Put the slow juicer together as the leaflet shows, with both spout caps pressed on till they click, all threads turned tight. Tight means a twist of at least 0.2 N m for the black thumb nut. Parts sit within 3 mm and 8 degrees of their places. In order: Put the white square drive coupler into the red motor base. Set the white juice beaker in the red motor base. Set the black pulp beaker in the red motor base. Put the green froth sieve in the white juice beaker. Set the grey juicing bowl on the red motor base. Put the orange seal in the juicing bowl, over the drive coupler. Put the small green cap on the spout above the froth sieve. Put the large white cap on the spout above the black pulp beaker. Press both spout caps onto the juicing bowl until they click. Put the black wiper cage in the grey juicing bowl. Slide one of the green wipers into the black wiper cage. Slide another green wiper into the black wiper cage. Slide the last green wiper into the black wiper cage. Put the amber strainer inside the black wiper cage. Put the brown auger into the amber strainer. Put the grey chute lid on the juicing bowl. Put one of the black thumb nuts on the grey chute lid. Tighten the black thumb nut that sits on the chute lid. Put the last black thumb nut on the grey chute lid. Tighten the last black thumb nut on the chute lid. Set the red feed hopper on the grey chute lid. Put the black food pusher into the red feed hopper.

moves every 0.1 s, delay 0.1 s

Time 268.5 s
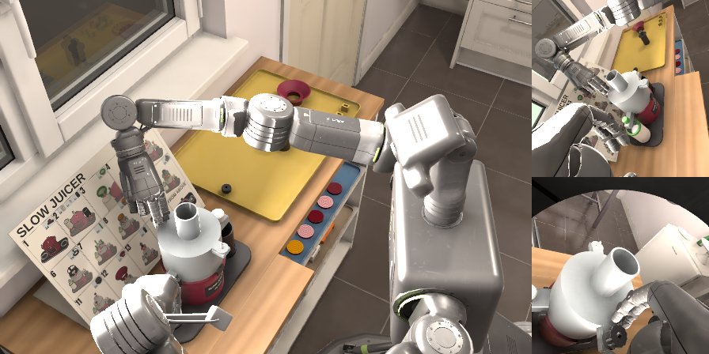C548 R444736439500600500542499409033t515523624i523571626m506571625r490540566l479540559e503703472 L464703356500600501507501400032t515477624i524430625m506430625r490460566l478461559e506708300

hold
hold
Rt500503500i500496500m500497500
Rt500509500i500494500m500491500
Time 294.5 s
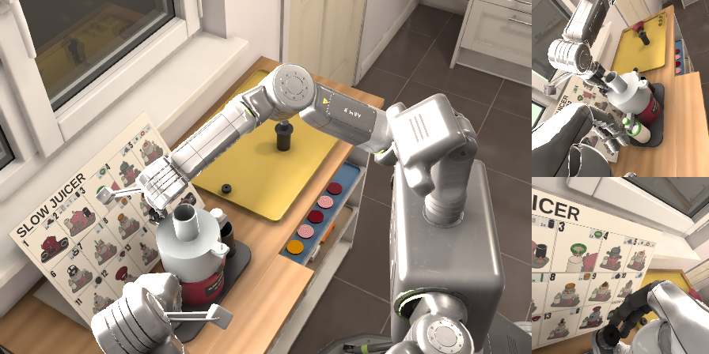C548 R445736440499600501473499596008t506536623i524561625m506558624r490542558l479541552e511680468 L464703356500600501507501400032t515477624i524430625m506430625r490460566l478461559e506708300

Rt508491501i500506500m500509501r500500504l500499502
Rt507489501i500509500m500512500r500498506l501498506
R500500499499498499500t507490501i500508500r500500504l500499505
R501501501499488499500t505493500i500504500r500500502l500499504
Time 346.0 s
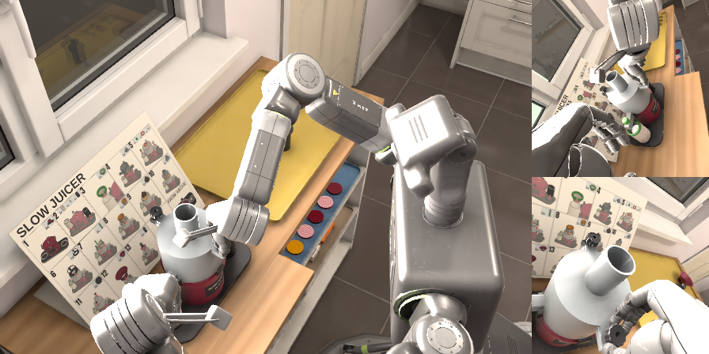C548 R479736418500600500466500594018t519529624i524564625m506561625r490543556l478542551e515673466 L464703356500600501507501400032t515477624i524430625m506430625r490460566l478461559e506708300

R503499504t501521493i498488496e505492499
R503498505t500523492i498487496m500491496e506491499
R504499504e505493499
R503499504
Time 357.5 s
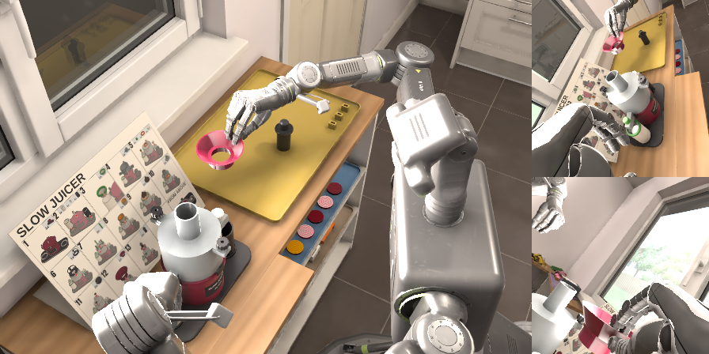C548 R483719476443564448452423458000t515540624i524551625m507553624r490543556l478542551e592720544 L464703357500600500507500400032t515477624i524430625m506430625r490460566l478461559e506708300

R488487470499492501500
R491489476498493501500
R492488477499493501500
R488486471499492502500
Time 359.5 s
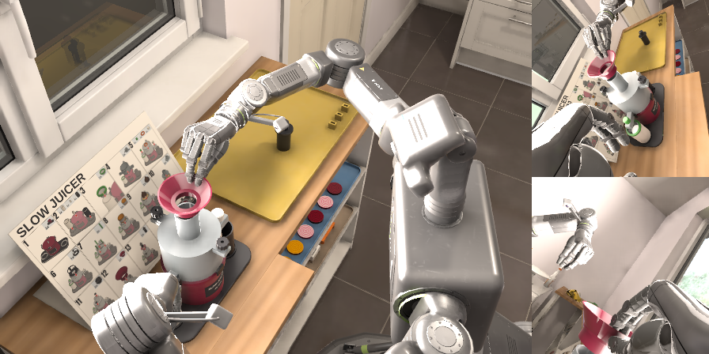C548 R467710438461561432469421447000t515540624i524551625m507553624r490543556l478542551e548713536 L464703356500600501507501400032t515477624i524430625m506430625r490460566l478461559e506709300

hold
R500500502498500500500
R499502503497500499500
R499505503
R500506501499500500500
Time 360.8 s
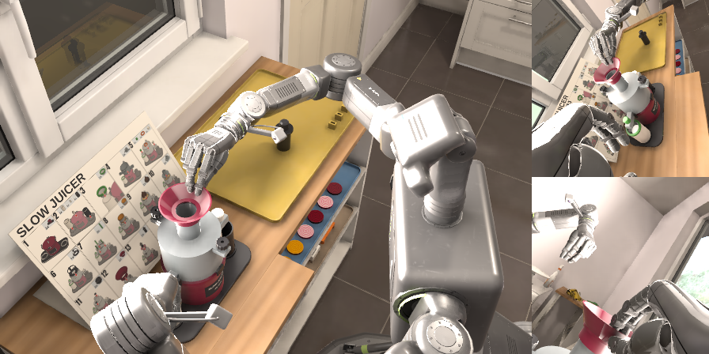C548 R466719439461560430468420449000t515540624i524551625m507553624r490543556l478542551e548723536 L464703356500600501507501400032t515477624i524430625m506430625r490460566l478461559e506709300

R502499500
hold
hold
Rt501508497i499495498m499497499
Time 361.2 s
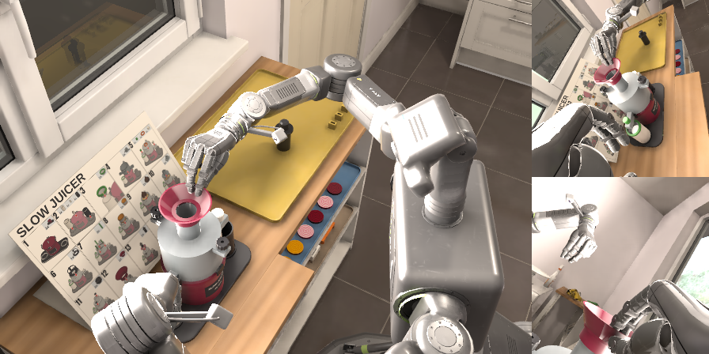C548 R467719439461560430468420449000t515540624i523551625m507553624r490543556l478542551e548724536 L464703356500600501507501400032t515477624i524430625m506430625r490460566l478461559e506709300

Rt501500500i501500500m500499500
Rt500499500i500501500m500501500
Rt500499500i500502500m500502500e499506499
Rt500499500i500502500m500503500
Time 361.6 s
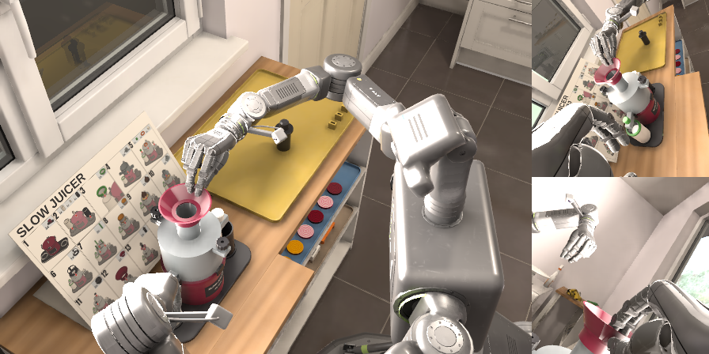C548 R467719439461560430468420449001t515538624i524552626m507554625r490543556l478542551e548724536 L464703356500600501507501400032t515477624i524430625m506430625r490460566l478461559e506709300

Rt500498500i500503500m500503500
R501499500t500492500i500511500m500508500r500500503l500499503e499504499
Rt500486500i499511499m500513500r500499504e500506499
R503496504t500483500i500514500m500517500r500498507l501498506
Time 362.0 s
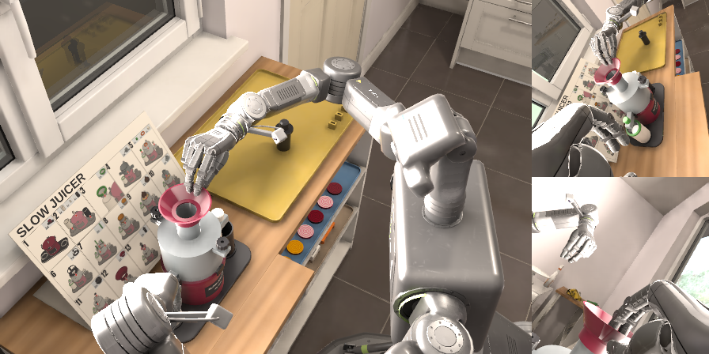C548 R467719439461560430468420449012t515533624i523560625m507561625r490542558l478541552e548725536 L464703356500600501507501400032t515477624i524430625m506430625r490460566l478461559e506709300

R506492508t500487500i500514500
R507490510m500507500r500501503l500500503
R507489511i500506500r500500502l500500502
R508489513501500499500r500500502e509499504
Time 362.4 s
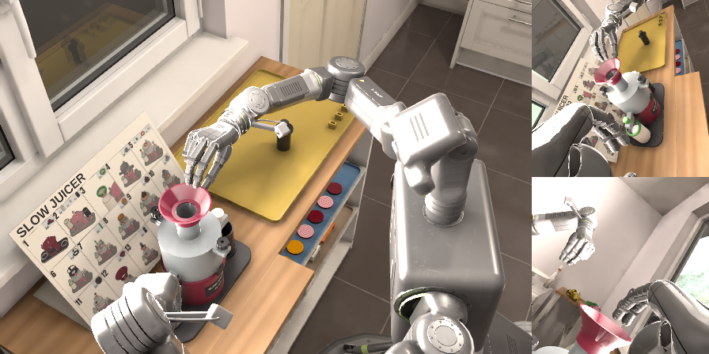C548 R468716442461560430468420449042t515518624i523575625m507576625r490541563l478540558e550726537 L464703356500600501507500400032t515477624i524430625m506430625r490460566l478461559e506708300

R509491517503501498500r500499502
R513500527506501496500l501500501
R518509538509501495500
R522516545511501493500
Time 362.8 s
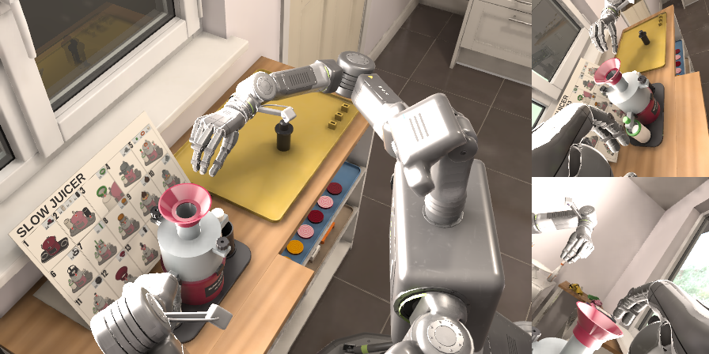C548 R472715451463565434465424445044t515517624i523576625m507576625r490540566l479539559e556724539 L464703356500600501507501400032t515477624i524430625m506430625r490460566l478461559e506708300

R522517547512502493500
R522517547512502492500
R521518547512501492500
R521518546512501492500
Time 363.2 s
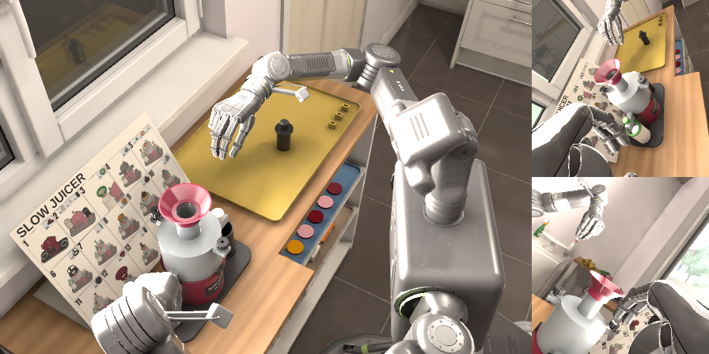C548 R481723471468578447456438435044t515517624i523576625m507576625r490540566l479539559e571721544 L464703357500600501507501400032t515477624i524430625m506430625r490460566l478461559e506708300

R521517546512501492500
R521517547512502492500
R521517547512502493500
R521518547512502493500
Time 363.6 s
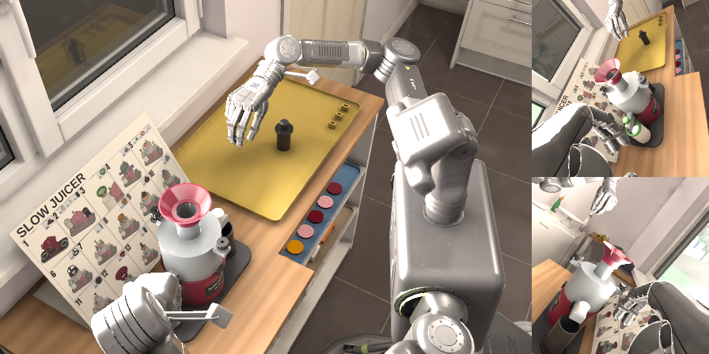C548 R490731491476589461449454427044t515517624i523576625m507576625r490540566l479539559e583718544 L464703357500600501507500400032t515477624i524430625m506430625r490460566l478461559e506708300

R522518546512501492500
R521518546512501492500
R521517546512502492500
R521517546512502492500
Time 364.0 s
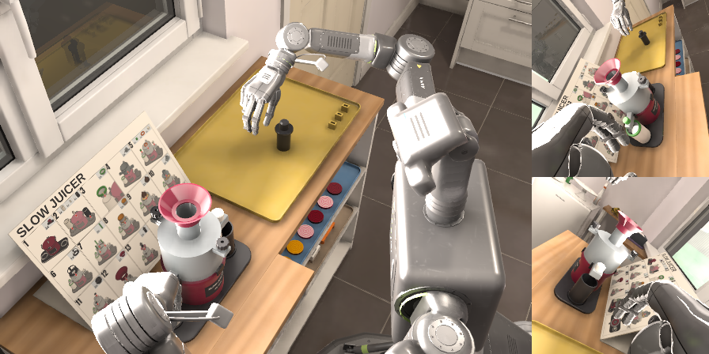C548 R499739510485596476443472423044t515517624i523576625m507576625r490540566l479539559e591715544 L464703357500600501507500400032t515477624i524430625m506430625r490460566l478461559e506708300

R521518544512502492500
R519518540512501493500e507500500
R517519536511501493500e506501499
R516521534508501495500e507500499
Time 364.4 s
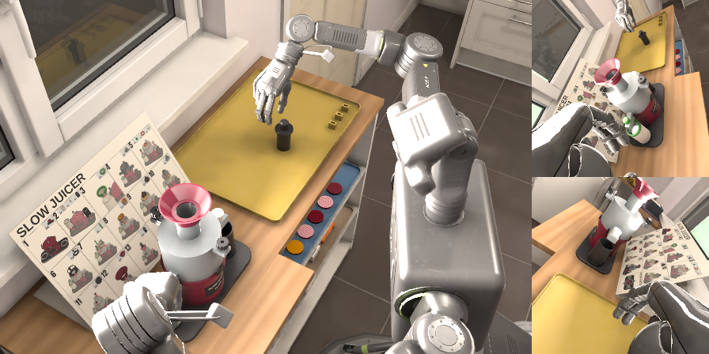C548 R507747529495600492440491421044t515517624i523576625m507576625r490540566l479539559e596714543 L464703357500600500507500400032t515477624i524430625m506430625r490460566l478461559e506708300

R517523532505501497500e509499499
R515520525504500498500
R510514516
R505507507502500499500
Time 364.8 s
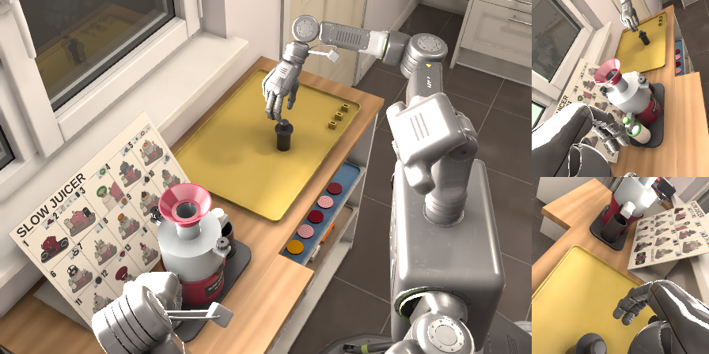C548 R514756541499600499439499421044t515517624i523576625m507576625r490540566l479539559e599714543 L464703357500600500507500400032t515477624i524430625m506430625r490460566l478461559e506708300

R502502502
hold
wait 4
R500498498
hold
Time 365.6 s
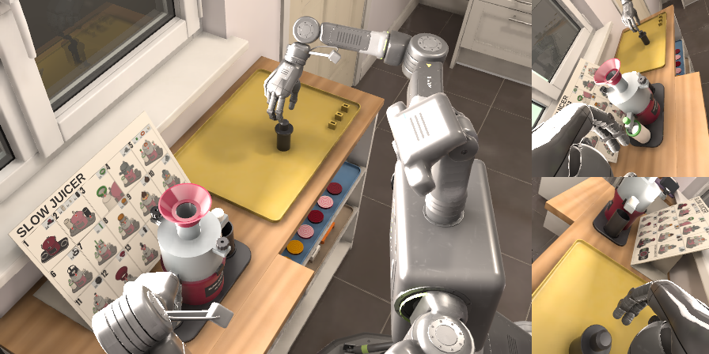C548 R514757542500600500439500421044t515517624i523576625m507576625r490540566l479539559e600714543 L464703357500600500507500400032t515477624i524430625m506430625r490460566l478461559e506708300

R500498498
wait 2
R500499499
R500503499
R500510498
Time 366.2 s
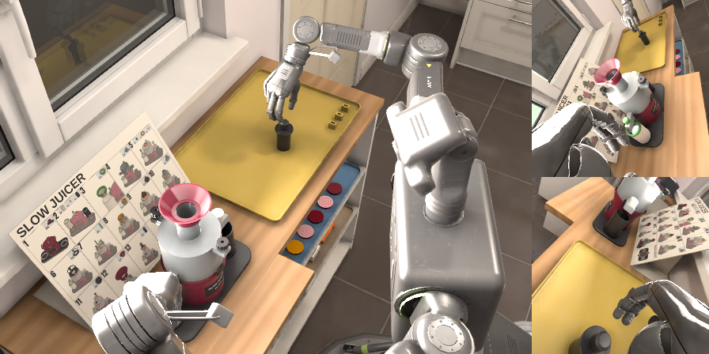C548 R514757542500600500439500421044t515517624i523576625m507576625r490540566l479539559e600714543 L464703357500600500507500400032t515477624i524430625m506430625r490460566l478461559e506708300

R500515498
R500517498
R501516499
R501514499
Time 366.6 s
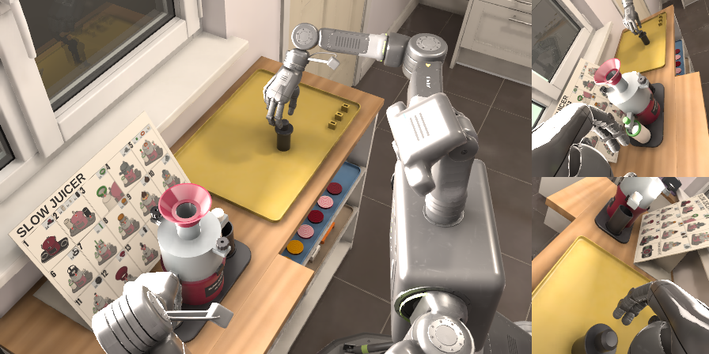C548 R514763542500600500439500421044t515517624i523576625m507576625r490540566l479539559e600714543 L464703357500600500507500400032t515477624i524430625m506430625r490460566l478461559e506708300

R501510500500501500500
hold
hold
hold
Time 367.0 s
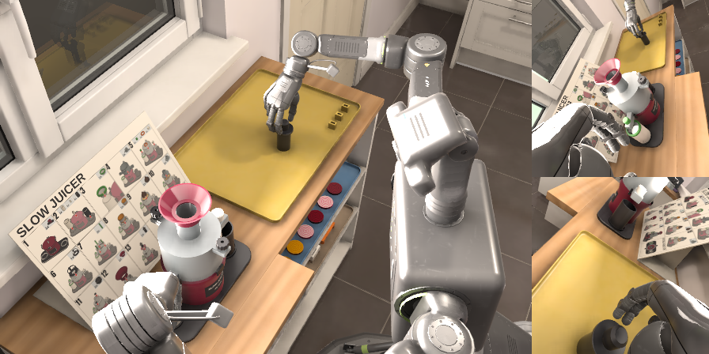C548 R514767542500600500438500422044t515517624i523576625m507576625r490540566l479539559e600714543 L464703357500600500507500400032t515477624i524430625m506430625r490460566l478461559e506708300

Rt500505500i500495500m500496500
R500499499
Rt500505500m500496500
Rt500504500i500496500m500496500
Rt500504500i500496500m500496500
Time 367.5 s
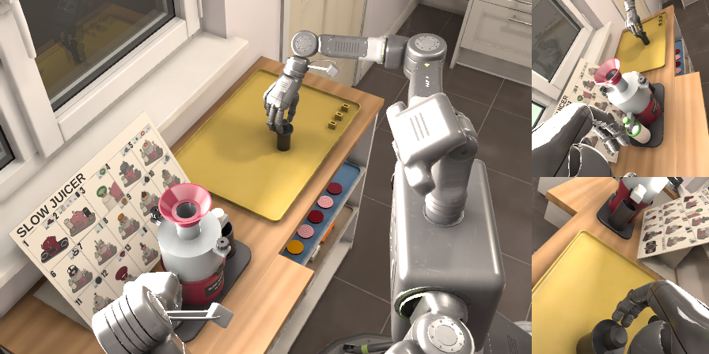C548 R514767542500600500438500422035t515522624i523572625m507572625r490540566l479539559e600714543 L464703357500600500507500400032t515477624i524430625m506430625r490460566l478461559e506708300

Rt500504500i500496500m500496500
Rt500504500i500496500m500496500
Rt500504500i500496500m500496500
Rt500504500i500496500m500496500
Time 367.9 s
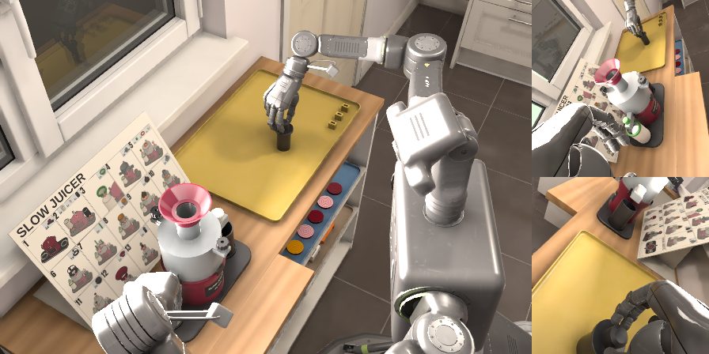C548 R514767542500600500438500422025t515526624i523567625m507567625r490540566l479539559e600714543 L464703357500600500507500400032t515477624i524430625m506430625r490460566l478461559e506708300

Rt500504500i500495500m500496500
Rt500499500i500501500m500495500
R500497498t501505498i500498499m499499499
R498490494t501513496i499495498m499497498r500500498l500500498
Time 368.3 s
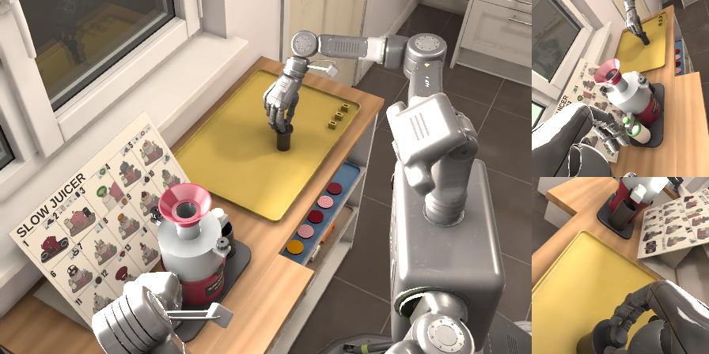C548 R514767542500600500438500422021t515527625i524564626m507563625r490540566l479539559e600714543 L464703357500600500507500400032t515477624i524430625m506430625r490460566l478461559e506708300

R494480488t501518495i499492498m499495497r500500497
R488471478m500494498l501500497
R484466468t501515496r500500497
R481464463m500493497r500500497l501501498
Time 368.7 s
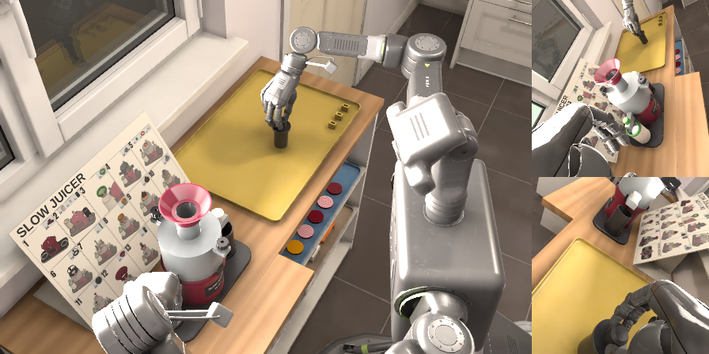C548 R511761537500600500438500422018t515530624i524564625m506564625r490540563l479539557e599714543 L464703357500600500507500400032t515477624i524430625m506430625r490460566l478461559e506708300

R480462461i499491497l500500498
R479462460r500500497l500500498
R479463460
R479463459t502516495r500501497l500501498
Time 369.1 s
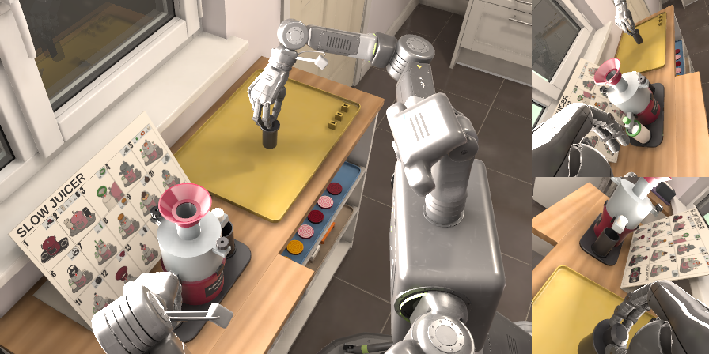C548 R503746522500600500438500422018t515530624i524563625m506564625r490540560l479540554e590716544 L464703357500600500507500400032t515477624i524430625m506430625r490460566l478461559e506708300

R479464459m500493497l500501498
R479464458499499500500t502517495r500501498
R480466458m500492497r500501498l500501499
R480466457e455492491
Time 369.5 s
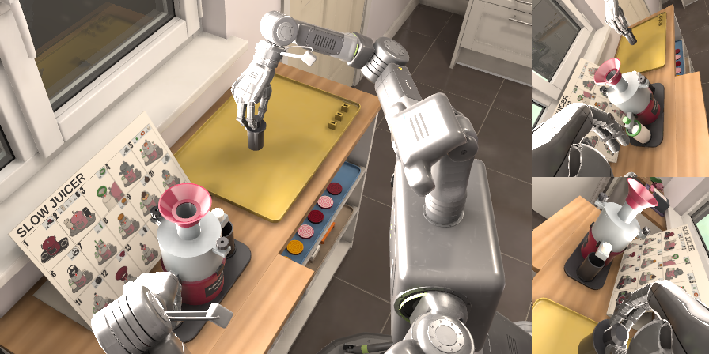C548 R494732506500600500438500421018t515530624i524563625m506564625r490541557l478541552e573717544 L464703357500600500507500400032t515477624i524430625m506430625r490460566l478461559e506708300

R479467457e456486488
R479468456i498491497r500502499e454485484
R479468455
R480469456
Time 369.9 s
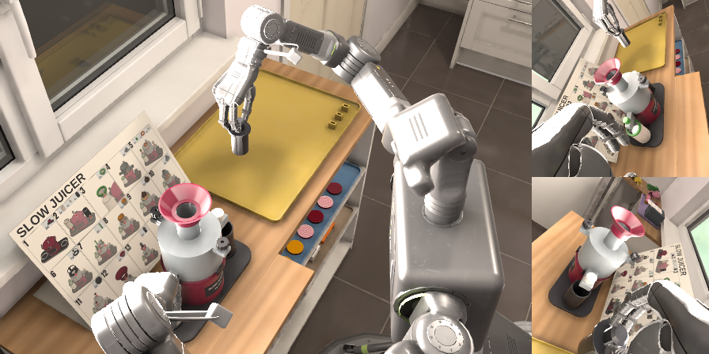C548 R485719488501600500439500421018t515530624i524563625m506563625r490542556l478542551e554713539 L464703357500600500507500400032t515477624i524430625m506430625r490460566l478461559e506708300

R480468457
R480468457
R480468456
R479469456e468473467
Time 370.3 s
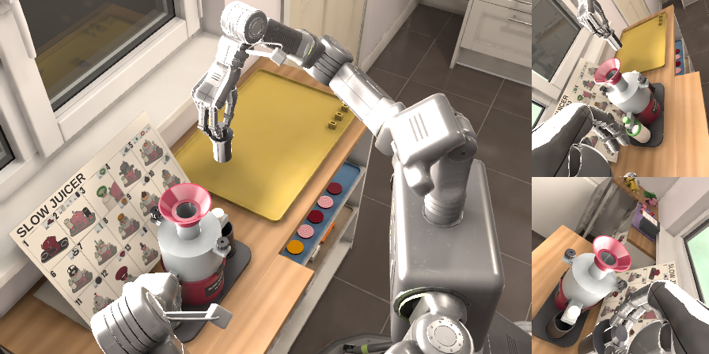C548 R476706471501600500439500421018t515530624i524563625m506563625r490543556l478542551e536705529 L464703356500600500507500400032t515477624i524430625m506430625r490460566l478461559e506708300

R480469457
R480468457
R480470456
R482478454
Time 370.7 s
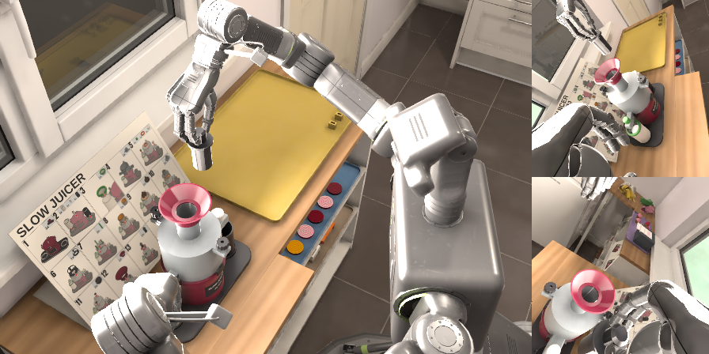C548 R467694453501600500439500421018t515530624i524563625m506563625r490543556l478542551e524694514 L464703356500600500507500400032t515477624i524430625m506430625r490460566l478461559e506708300

R486488453
R493507458
R499522465
R502528481e495511500
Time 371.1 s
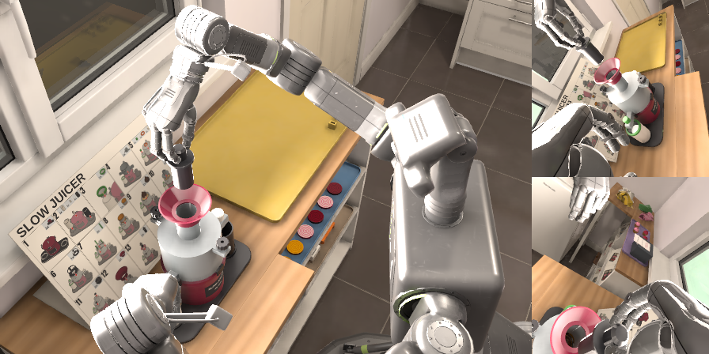C548 R461689434501600500439500421018t515530624i524563625m506563625r490543556l478542551e516688498 L464703356500600501507501400032t515477624i524430625m506430625r490460566l478461559e506708300

R502522493
R502511501
R502503501
hold
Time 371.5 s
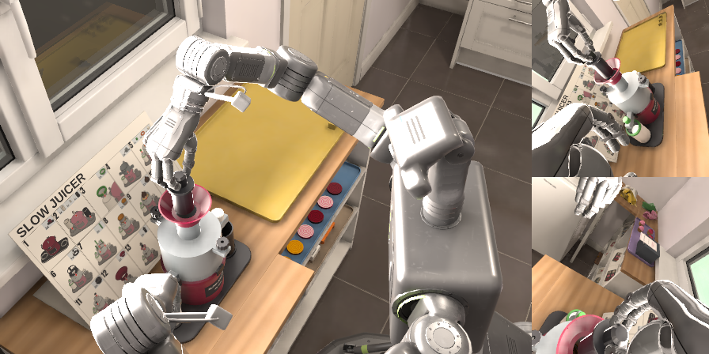C548 R461698428501600500439500421018t515530624i524563625m506563625r490543556l478542551e515692499 L464703356500600501507501400032t515477624i524430625m506430625r490460566l478461559e505709300

hold
hold
hold
hold
R502499503
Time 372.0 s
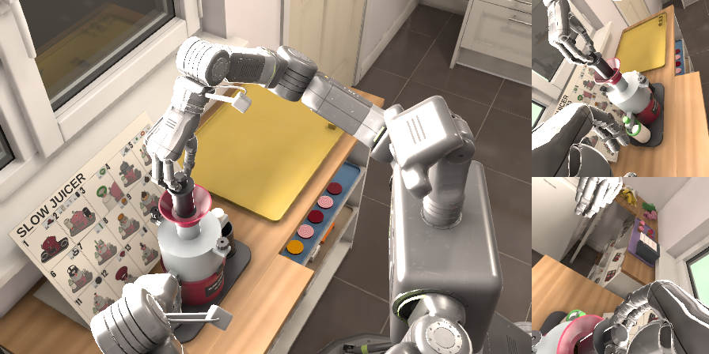C548 R461699428500600500439500421018t515530624i524563625m506563625r490543556l478542551e515692500 L464703356500600501507501400032t515477624i524430625m506430625r490460566l478461559e505709300

R502499504
hold
hold
hold
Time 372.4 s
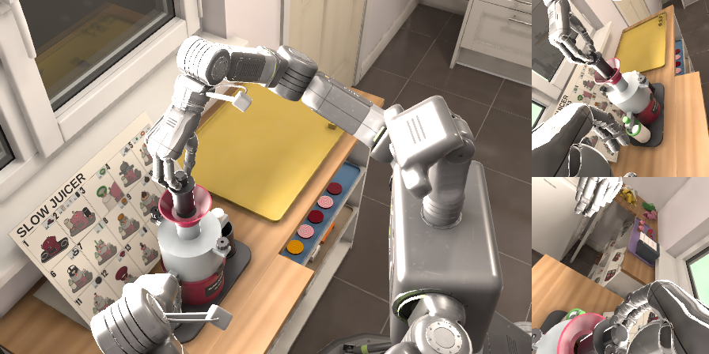C548 R461699429500600500439500421018t515530624i524563625m506563625r490543556l478542551e515693500 L464703356500600501507501400032t515477624i524430625m506430625r490460566l478461559e505709300

R502499501499500500500
R502500501498500499500
R503500501498500499500
R502501501498500499500
R502503501
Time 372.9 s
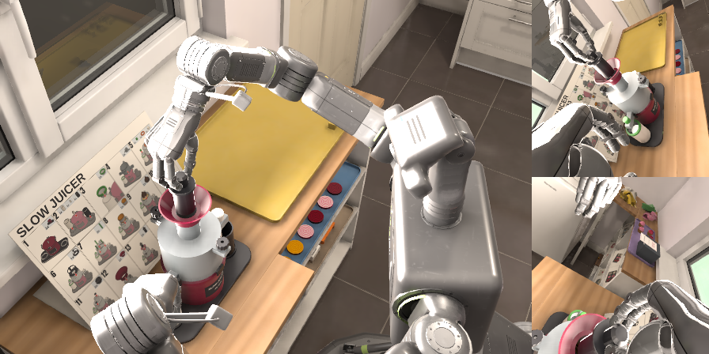C548 R462699429501600498439499421018t515530624i524563625m506563625r490543556l478542551e515693501 L464703356500600501507501400032t515477624i524430625m506430625r490460566l478461559e505709300

R502507501499500500500t503517495m500493497l500500499
R502514501
R502520501
R501525501
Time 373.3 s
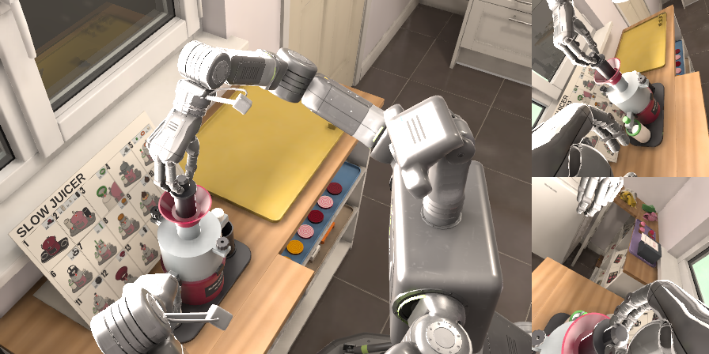C548 R462702429502600497439498421018t515530624i524563625m507563624r490544555l478542551e515696502 L464703356500600501507501400032t515477624i524430625m506430625r490460566l478461559e505709300

R501525501
R501523501
R501519501
R502514501
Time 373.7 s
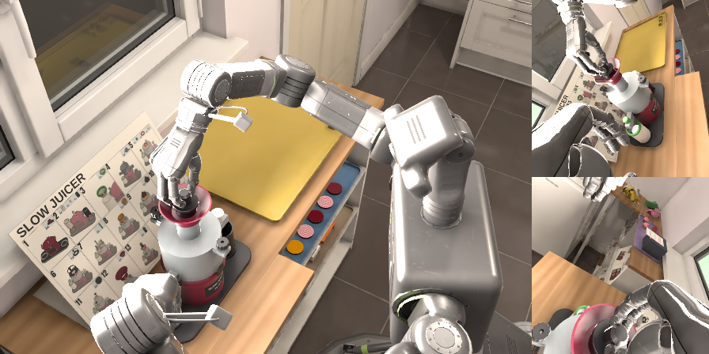C548 R462713429502600497439498421018t515530624i524563625m507563624r490544555l478542550e515702505 L464703356500600501507501400032t515477624i524430625m506430625r490460566l478461559e505709300

R502508501
R501503501
R501500501
hold
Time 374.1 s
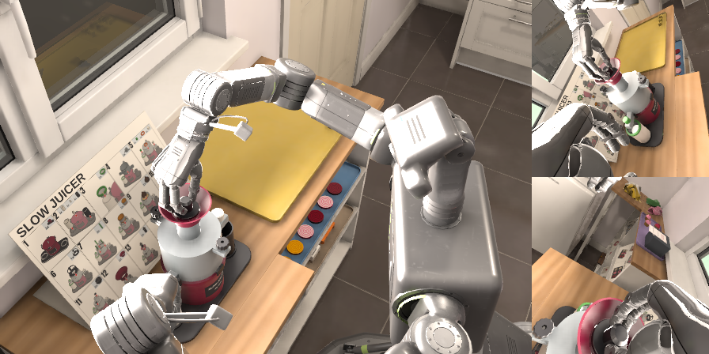C548 R462717429502600496439498421018t515530624i524563625m507563624r490544555l478542550e515705506 L464703356500600501507501400032t515477624i524430625m506430625r490460566l478461559e505709300

hold
hold
Rt502513497i498493498m500495499
Rt500504499i499497499m500498499
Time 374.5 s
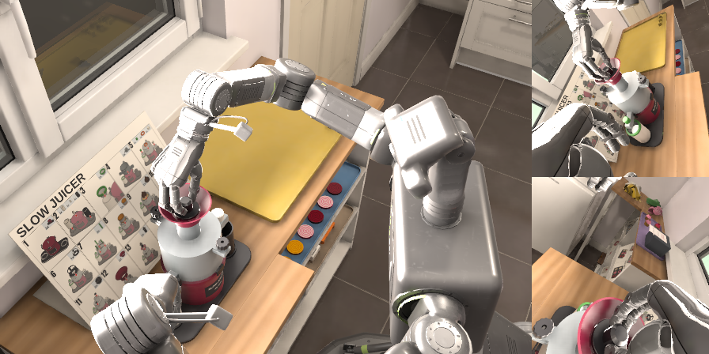C548 R462717429502600497439498421018t515530624i524563625m507563624r490544555l478542550e515705506 L464703356500600501507501400032t515477624i524430625m506430625r490460566l478461559e505709300

Rt500499500i500501500m500501500
Rt500499500
Rt500499500i500502500m500502500
Rt500498500i500502500m500502500
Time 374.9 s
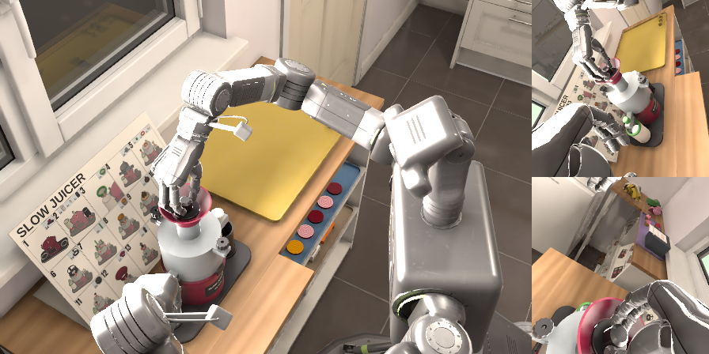C548 R462717429502600497439498421022t515528624i524565625m507565625r490544555l478542550e515705506 L464703356500600501507501400032t515477624i524430625m506430625r490460566l478461559e505709300

Rt500494500i500506500m500506500r500499501l500499501
R501497501t500491500i500509500m500509500r500497503l501497503
R502487501i500508500m500508500r500499505l500499504
R505477503r500499504l501499503
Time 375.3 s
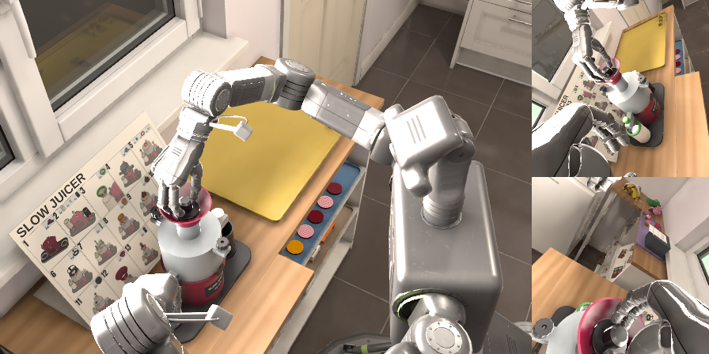C548 R462717429502600497439498421033t515522624i524571625m507571625r490542557l478540552e515705506 L464703356500600501507501400032t515477624i524430625m506430625r490460566l478461559e505709300

R518478512r500499506l501500505e509488509
R533487522r500499505e518496524
R543495530r500499504l500500503e525504534
R545501531l500500502e527507534
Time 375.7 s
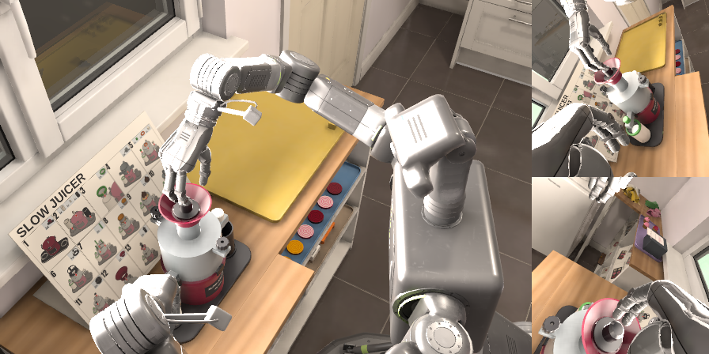C548 R468709433501600497439498421042t515518624i524575625m507575625r490540564l479539557e519701510 L464703356500600501507501400032t515477624i524430625m506430625r490460566l478461559e506708300

R544502530r500500501
R541502527
R533502522
R524501516
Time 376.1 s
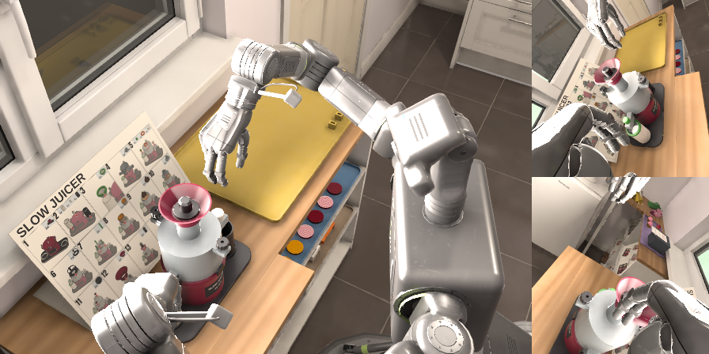C548 R485710445501600496439498421042t515518624i524575625m507575625r490540566l479539559e531704524 L464703356500600501507501400032t515477624i524430625m506430625r490460566l478461559e506708300

R513500508
hold
hold
hold
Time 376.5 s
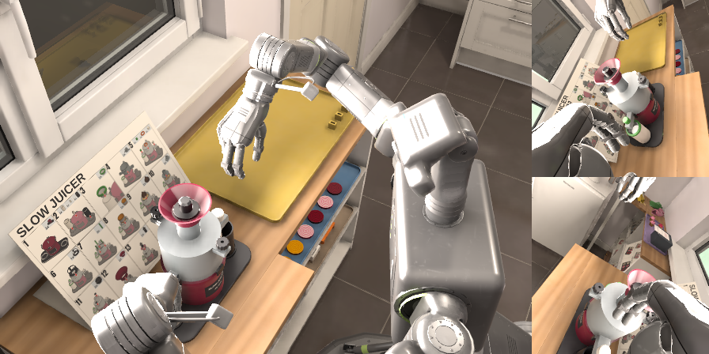C548 R492711449501600496439498421042t515518624i524575625m507575625r490540566l479539559e535706528 L464703356500600501507501400032t515477624i524430625m506430625r490460566l478461559e506708300

hold
hold
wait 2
R501499499
hold
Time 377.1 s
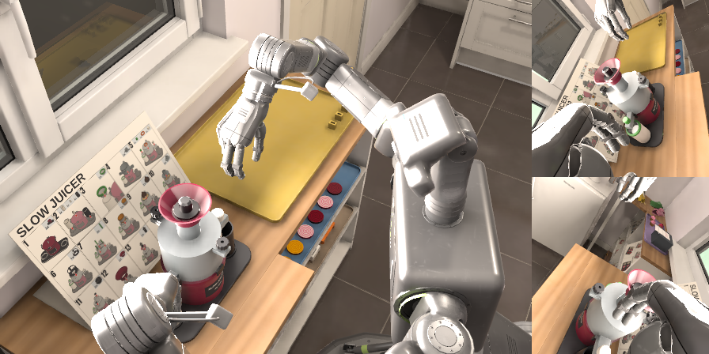C548 R492711449502600496439498421042t515518624i524575625m507575625r490540566l479539559e535705528 L464703356500600501507501400032t515477624i524430625m506430625r490460566l478461559e506708300

hold
hold
hold
hold
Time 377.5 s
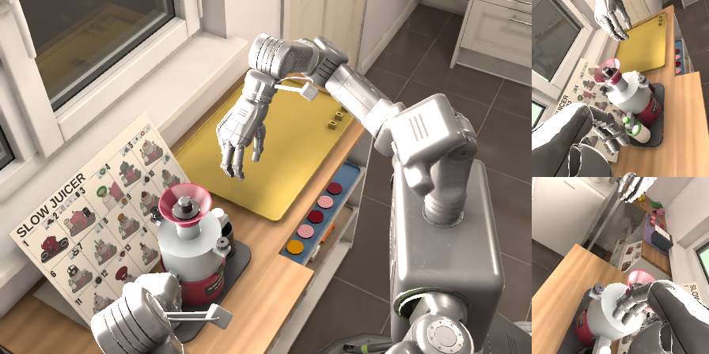C548 R492711449502600496439498421042t515518624i524575625m507575625r490540566l479539559e535705528 L464703356500600501507501400032t515477624i524430625m506430625r490460566l478461559e506708300

hold
hold
hold
hold
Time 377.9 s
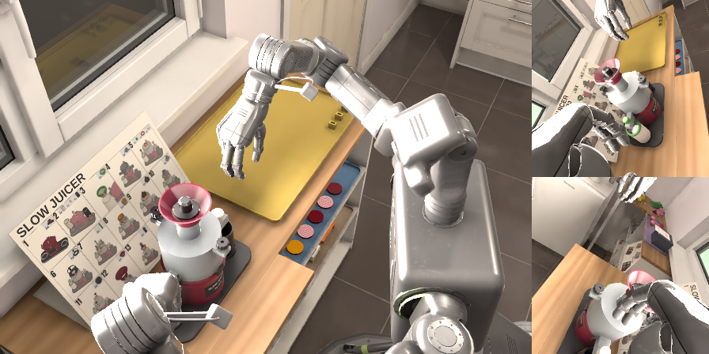C548 R492711449502600496439498421042t515518624i524575625m507575625r490540566l479539559e535705528 L464703356500600501507501400032t515477624i524430625m506430625r490460566l478461559e506708300

done
